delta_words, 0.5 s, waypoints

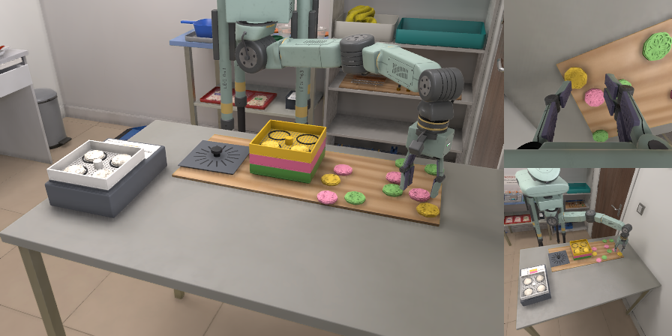R 384 581 942, -1 100 1, -75 -1 66, 56. Base. Camera 656, -1 49 87, 100 2 0

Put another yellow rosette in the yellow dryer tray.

R right 21 down 27 near 15 ccw 4 tipright 1 open 4 B500500500
